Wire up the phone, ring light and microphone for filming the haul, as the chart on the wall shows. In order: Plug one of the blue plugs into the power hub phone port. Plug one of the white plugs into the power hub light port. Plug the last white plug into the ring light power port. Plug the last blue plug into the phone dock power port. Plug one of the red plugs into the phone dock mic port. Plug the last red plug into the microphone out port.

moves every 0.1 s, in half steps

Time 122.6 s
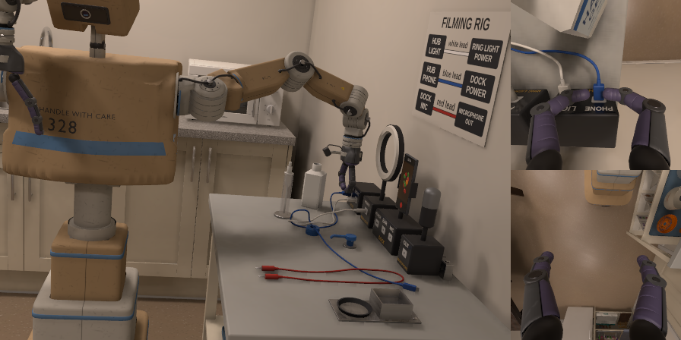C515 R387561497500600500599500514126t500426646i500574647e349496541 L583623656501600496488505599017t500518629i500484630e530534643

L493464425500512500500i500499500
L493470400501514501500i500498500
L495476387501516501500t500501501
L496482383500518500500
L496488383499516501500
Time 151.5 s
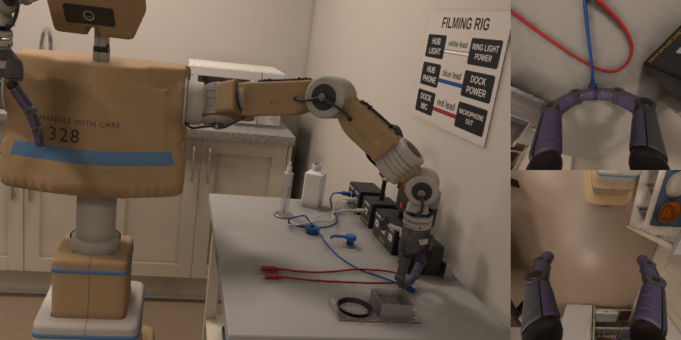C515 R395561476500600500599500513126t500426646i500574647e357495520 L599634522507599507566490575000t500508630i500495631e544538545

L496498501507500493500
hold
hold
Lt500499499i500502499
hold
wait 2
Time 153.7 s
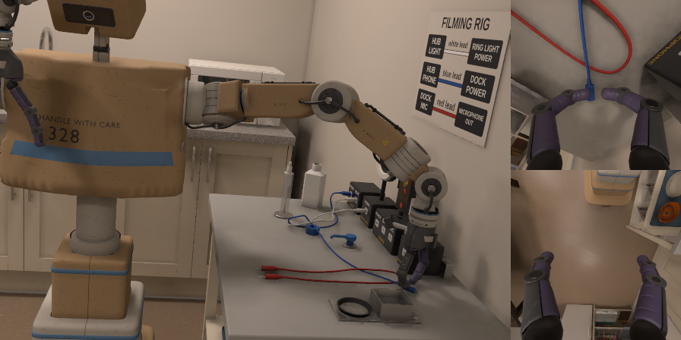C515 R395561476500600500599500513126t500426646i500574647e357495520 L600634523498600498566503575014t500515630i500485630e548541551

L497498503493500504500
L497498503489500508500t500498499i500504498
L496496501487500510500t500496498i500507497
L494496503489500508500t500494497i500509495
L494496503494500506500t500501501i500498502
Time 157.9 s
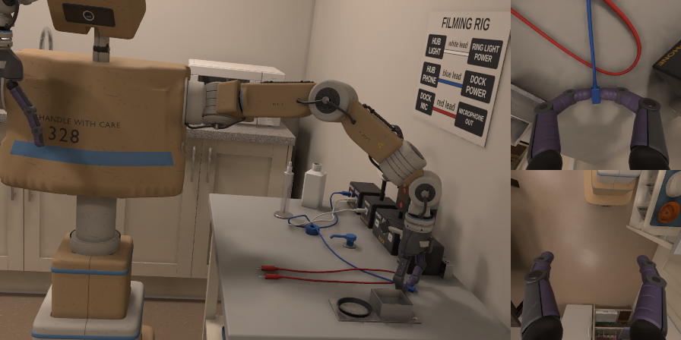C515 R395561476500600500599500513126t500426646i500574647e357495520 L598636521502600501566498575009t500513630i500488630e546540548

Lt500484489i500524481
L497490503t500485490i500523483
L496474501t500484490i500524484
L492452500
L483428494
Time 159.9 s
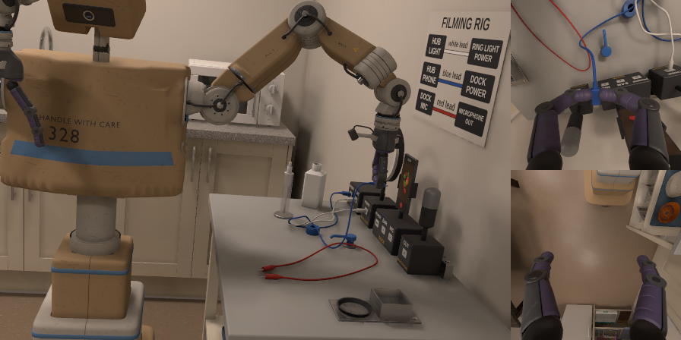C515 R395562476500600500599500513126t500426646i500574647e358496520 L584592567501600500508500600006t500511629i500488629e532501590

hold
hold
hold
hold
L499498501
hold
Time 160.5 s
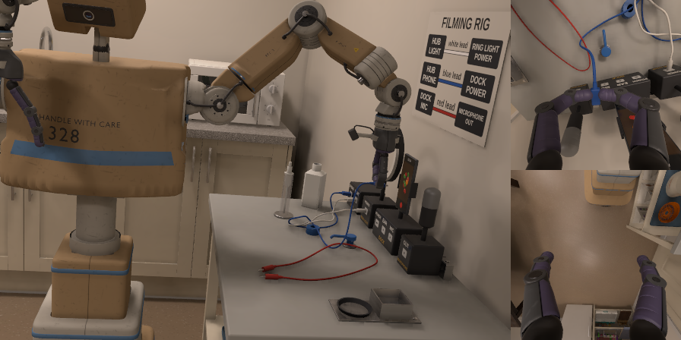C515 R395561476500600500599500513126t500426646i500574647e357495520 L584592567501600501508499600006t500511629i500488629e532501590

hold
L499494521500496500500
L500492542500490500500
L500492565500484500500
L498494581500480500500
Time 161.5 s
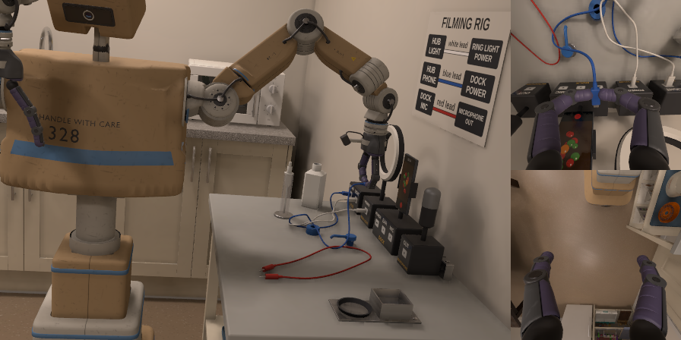C515 R395561476500600500599500513126t500426646i500574647e358496520 L584603595501600500486500599006t500511629i500488629e531506606

L497564511
L499548504
L497532503
L497514503
hold
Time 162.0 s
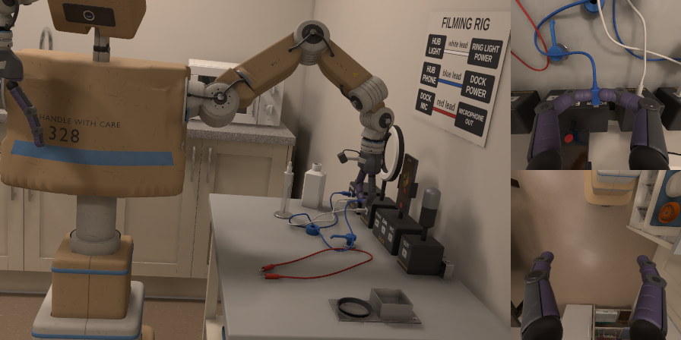C515 R395562476500600500599500513126t500426646i500574647e357496520 L584613596501600501486499599006t500511629i500488629e535512608

hold
L499510501
L500522503
L503536503
L504544504
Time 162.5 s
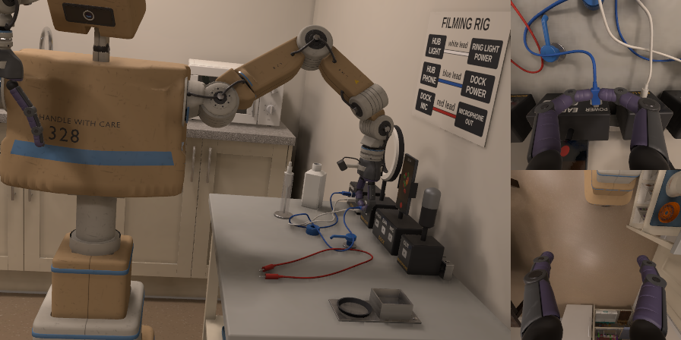C515 R395561476500600500599500513126t500426646i500574647e358495520 L585618596501600501486499599006t500511629i500488629e537515608

L501540504
L499532504
L497520503
L499510501
L499504501
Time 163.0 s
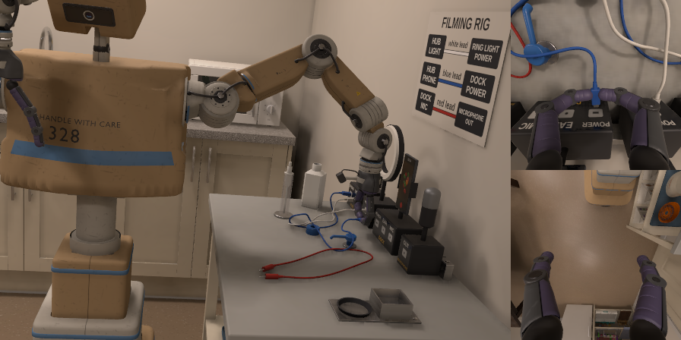C515 R395561476500600500599500513126t500426646i500574647e357495520 L586627596501600501486499599006t500511629i500488629e540521608

hold
hold
L496496501
hold
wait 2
L508500503503502500500
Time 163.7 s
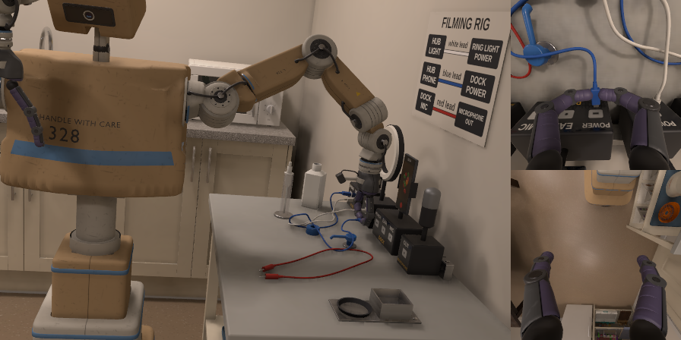C515 R395561476500600500599500513126t500426646i500574647e357495520 L585627596501600501486499599006t500511629i500488629e540521608

L520502503504504501500
L517500503
L510498501
L506496503501500499500
L504496504
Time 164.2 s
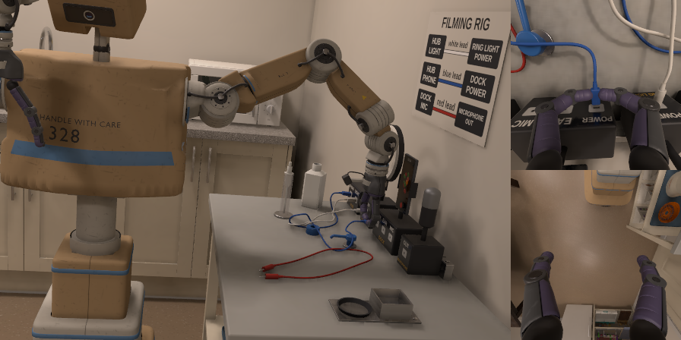C515 R395561476500600500599500513126t500426646i500574647e357495520 L589627597501600503488497599006t500511629i500488629e543523605

L506496503
L507496501
L510496501
L511496503
L514496503
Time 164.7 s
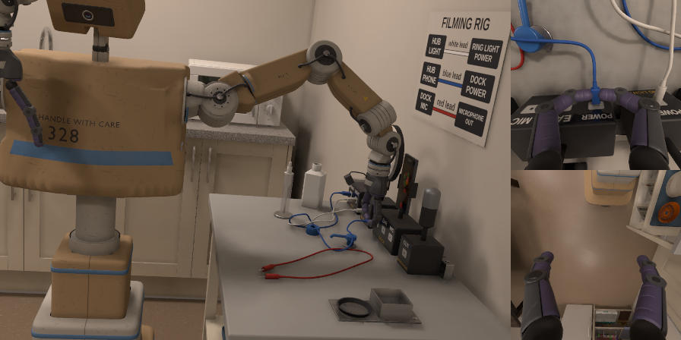C515 R395562476500600500599500513126t500426646i500574647e358495520 L591627597500600503488497599006t500511629i500488629e544524604

L516498504
hold
hold
hold
hold
L504496501
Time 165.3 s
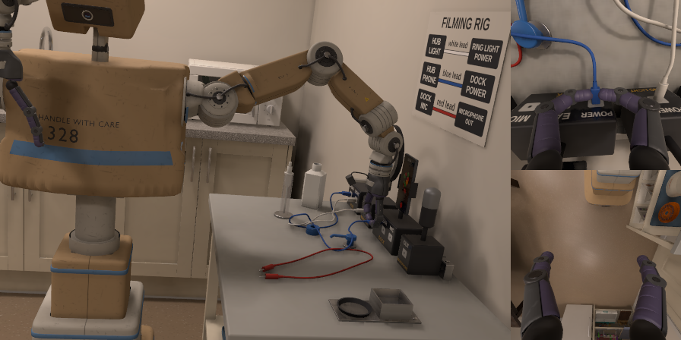C515 R395562476500600500599500513126t500426646i500574647e358496520 L592627597500600503488497599006t500511629i500488629e545525603

L501496501
L496496501
L494496500
hold
L496494501
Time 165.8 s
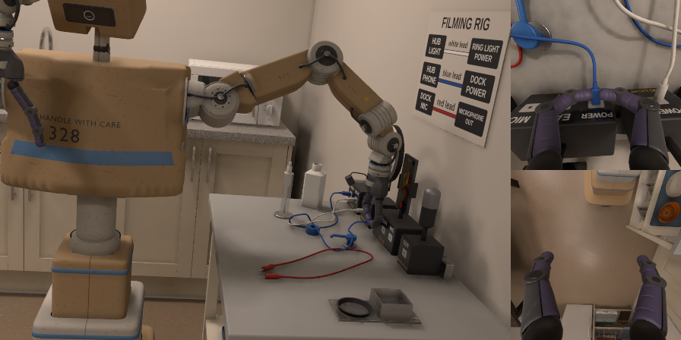C515 R395561476500600500599500513126t500426646i500574647e358496520 L591628597501600503488497599006t500511629i500488629e544524604

hold
hold
Lt500489493i500519488
L499496501t500496498i500507497
Lt500501500i500499500
L499492501t500503500i500497500
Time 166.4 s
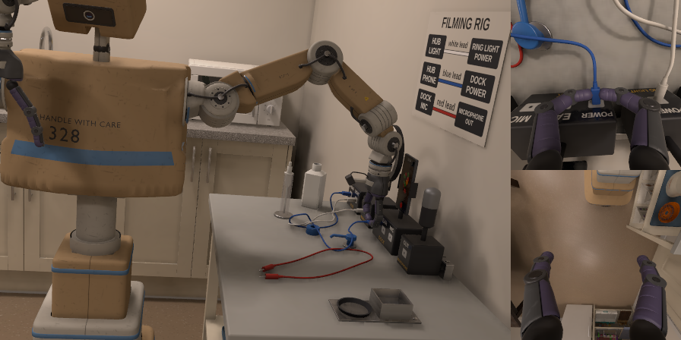C515 R395561476500600500599500513126t500426646i500574647e357495520 L591627597501600503488497599008t500513629i500487630e544524604

L496476501500502500500t500505500i500496500
L489458497500510500500t500506500i500494500
L470458476500534500500i500495500
L454470453499560501500i500497500e479456484
L442484436499576501500
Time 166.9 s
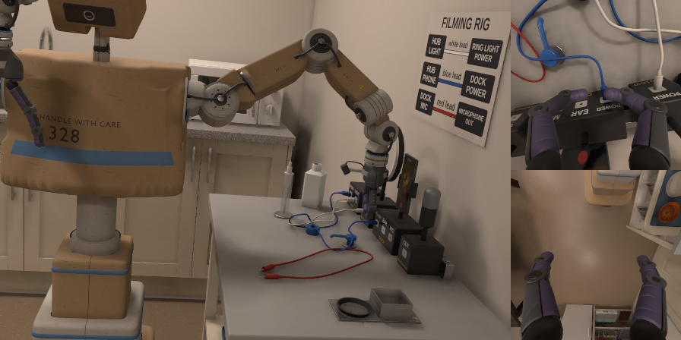C515 R395561476500600500599500513126t500426646i500574647e357495520 L586620591502600503513497599022t500519629i500481630e540515603

L437494428499582501500
L437498428499582501500
L437498428499582501500
L432498426499582501500t500500501
L432498426500584503500
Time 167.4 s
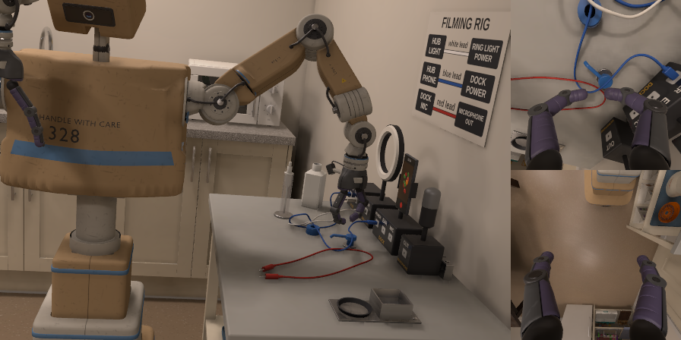C515 R395561476500600500599500513126t500426646i500574647e358495520 L569619571503600501579497562022t500520630i500481630e536508596

L435498426500582503500
L435498426500582503500
L435498426499582501500
L435498426499582501500e503498449
L434500428500580503500e503500441
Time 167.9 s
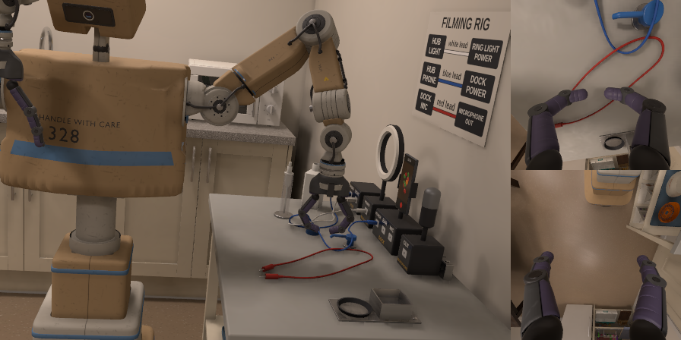C515 R395561476500600500599500513126t500426646i500574647e358496520 L552620550502600500599498487022t500520630i500481630e537506584

L434500428500582503500e512512446
L435502426500582503500e517520446
L435504426499582501500
L435510426499582501500
L435510426499582501500e496520419
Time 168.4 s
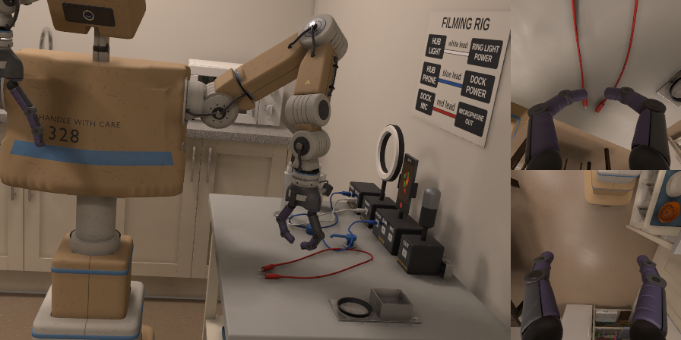C515 R395561476500600500599500513126t500426646i500574647e357495520 L536621532501600500568500427022t500520630i500481630e538509566

L442510436499570501500e497524432
L455508449499556501500e497526446
L469506466499534501500e499522462
L479502479499516501500e499514476
L486500489e500510486
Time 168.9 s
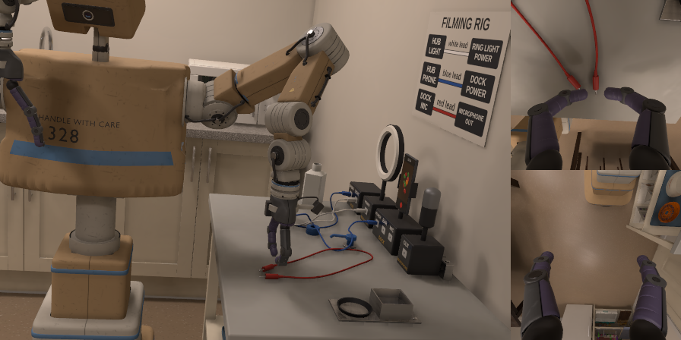C515 R395561476500600500599500513126t500426646i500574647e357495520 L524625517500600501522501402022t500520630i500481630e537514553

hold
hold
hold
hold
L501512504507500501500
L503528506513500501500e500526466
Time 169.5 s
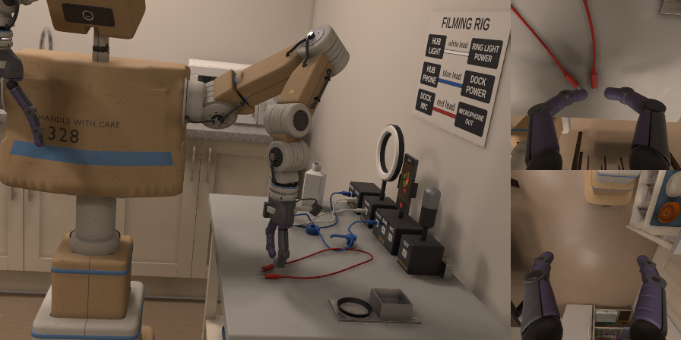C515 R395561476500600500599500513126t500426646i500574647e357495520 L524626517499600502522502402022t500520630i500481630e537515552

L504536504514500503500e506540463
L501536504511500503500e504538467
L499528504507500501500e500526475
L499516501
L499506499
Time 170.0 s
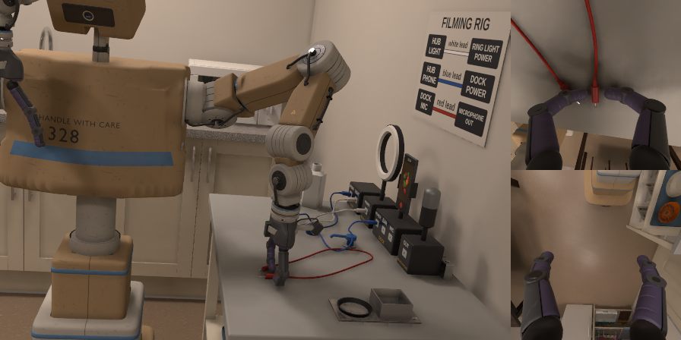C515 R395561476500600500599500513126t500426646i500574647e357495520 L524635517498599511522512403022t500520630i500481630e538523545

L500500497
L500498497493500499500
L499498499486500497500
L497500503484500496500
L497502503487500496500
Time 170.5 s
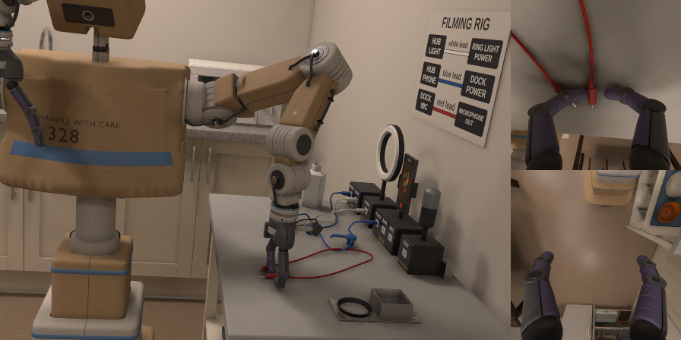C515 R395561476500600500599500513126t500426646i500574647e357495520 L525636516499600504522504402022t500520630i500481630e540523547

L497500503493500499500
L497500503497500500500i500499501
hold
Li500500501
hold
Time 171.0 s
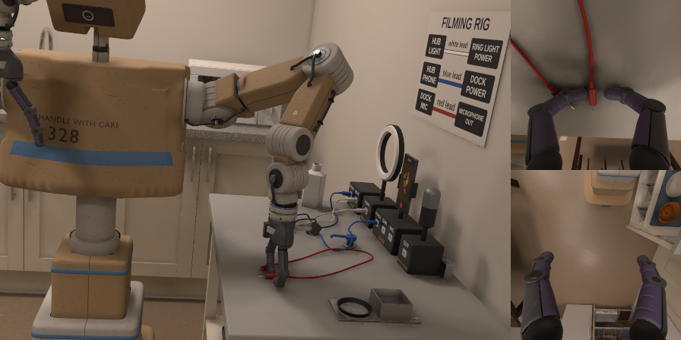C515 R395561476500600500599500513126t500426646i500574647e358495520 L525636516500600500522500402022t500519630i500481631e541524549

hold
hold
Lt500495500i500505500
hold
Li500505500
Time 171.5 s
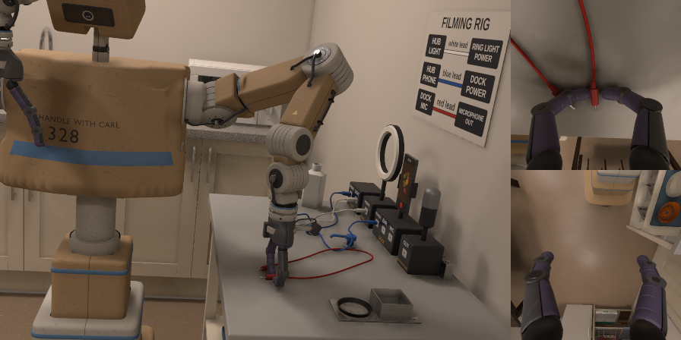C515 R395561476500600500599500513126t500426646i500574647e358495520 L525636516500600500522500402014t500515630i500485631e541524549

Lt500497500i500505500
Lt500497500i500505500
Lt500497500i500505500
Lt500499499i500504498
Lt500493494i500514491
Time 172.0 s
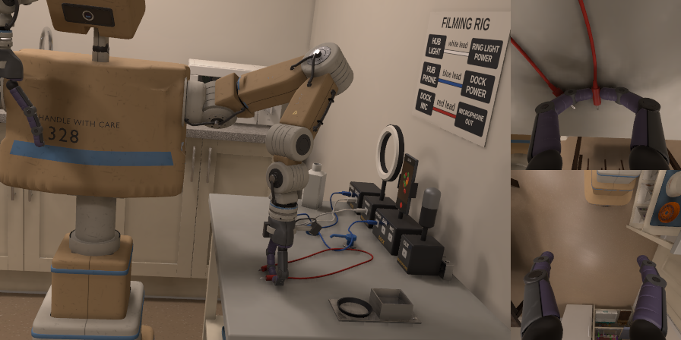C515 R395561476500600500599500513126t500426646i500574647e358495520 L525636516500600500522500402008t500513630i500488631e541524549

Lt500487490i500522483
Lt500485489i500524482
L497488503t500484490i500524483
L497474503500498500500
L500464503500490500500t500485491i500523484
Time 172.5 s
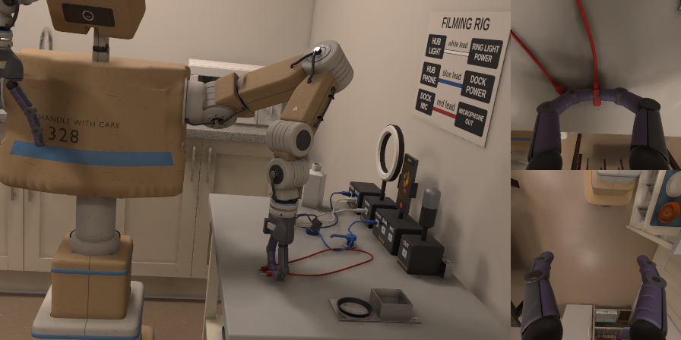C515 R395561476500600500599500513126t500426646i500574647e357495520 L525633516500600500523500403004t500511628i500490629e541523550

L504460501500476500500
L510458501500462500500
L516456501500454500500
L518456501501454499500
L520458500501454499500
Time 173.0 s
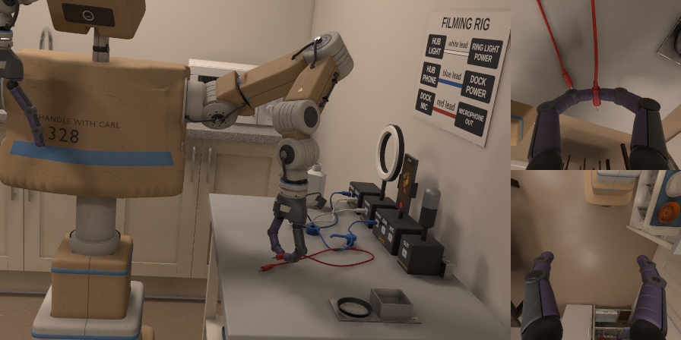C515 R395561476500600500599500513126t500426646i500574647e357495520 L529622516500600500557500418004t500511629i500490629e541518557

L523458500500452500500
L525460503500452500500
L530466507501454499500
L534470511501452499500
L538474513501452499500
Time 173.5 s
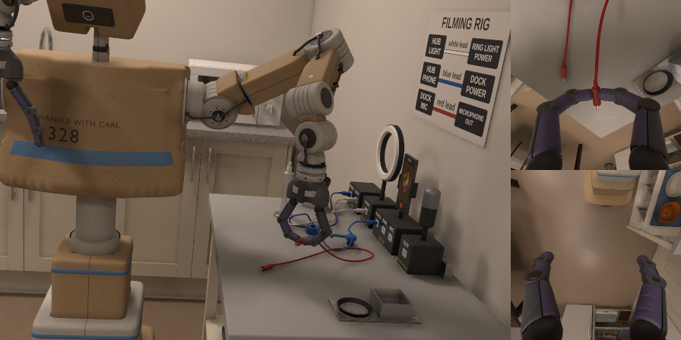C515 R395561476500600500599500513126t500426646i500574647e357495520 L537613517500600500587500451004t500511629i500490629e543516565

L540478514499452499500
L540484517500452500500
L540488520501454499500
L540490520501452499500
L538490521501452499500
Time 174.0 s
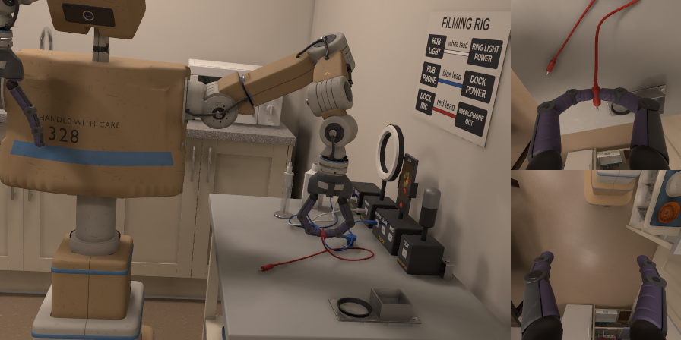C515 R395561476500600500599500513126t500426646i500574647e357495520 L549610522499600500600501495004t500511629i500490629e545518572

L540494523501452499500
L540496523500454497500
L540496523499452499500
L540496523499452499500
L538496524501454499500
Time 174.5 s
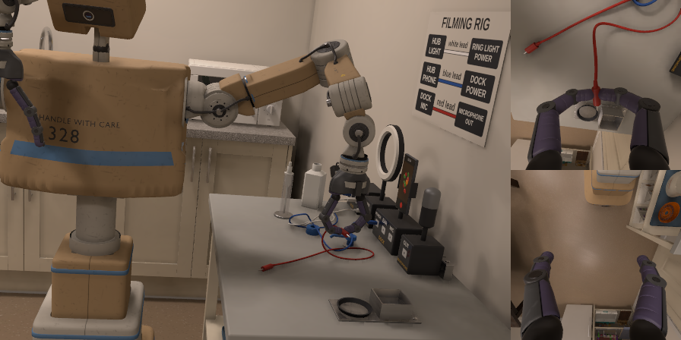C515 R395561476500600500599500513126t500426646i500574647e357495520 L559610527500600499594501535004t500511629i500490629e547522578

L537498526501454499500e497494503
L535500527501452499500
L535498530500452497500
L534500531499452499500
L532502533500452500500
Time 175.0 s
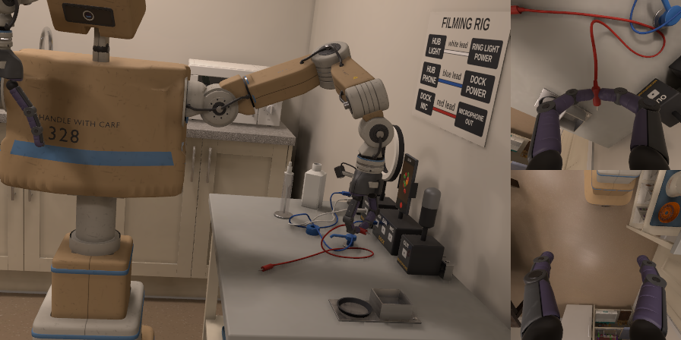C515 R395561476500600500599500513126t500426646i500574647e357495520 L571611535500600500566500575004t500511629i500490629e548523581

L530506535500452500500e500500508
L527506538501452499500e499498510
L522504537501456499500e503508514
L520506534501460499500e506514514
L518506530500470497500e503510511
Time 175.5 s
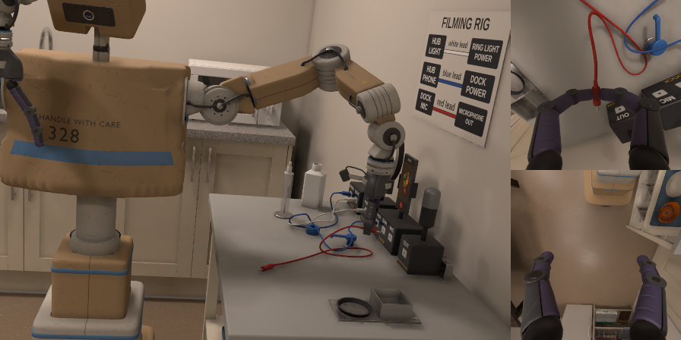C515 R395561476500600500599500513126t500426646i500574647e357495520 L578613544500600500531500595004t500511629i500490629e549525586

L514506526500482500500
L507502518500490500500
L501498510
hold
hold
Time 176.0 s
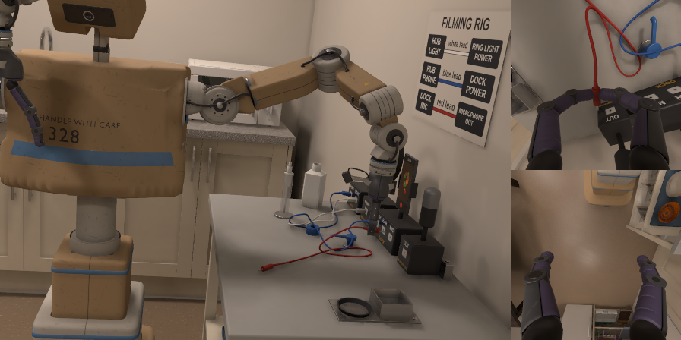C515 R395561476500600500599500513126t500426646i500574647e357496520 L580614546500600500524500597004t500511629i500490629e549525588

L507496513500492500500
L517494523500480500500
L524494535500470500500
L528494548501462499500
L522494559500460497500
